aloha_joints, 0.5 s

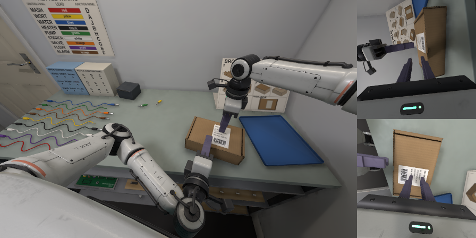R joints 99 8 -105 64 103 -82 -34, 547 -32 117, 1 -1 -100, 100 -2 1, 27. L joints 56 15 -107 123 -28 -111 7, 442 15 119, 98 -3 -22, -22 -1 -98, 30. Torso joints 398. Base. Head 20 45. Camera 146 30 519, 67 24 -71, 34 -94 0
[0.969, 0.254, -1.864, 2.143, -0.481, -1.945, 0.117, 0.24, 1.722, 0.134, -1.828, 1.123, 1.802, -1.424, -0.599, 0.21, 0.398, 0.000, 0.000, 0.000, 0.347, 0.784]

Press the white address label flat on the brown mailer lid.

[0.968, 0.254, -1.867, 2.136, -0.486, -1.943, 0.121, 0.24, 1.681, 0.190, -1.847, 1.299, 1.743, -1.358, -0.477, 0.21, 0.398, 0.000, 0.000, 0.000, 0.344, 0.784]
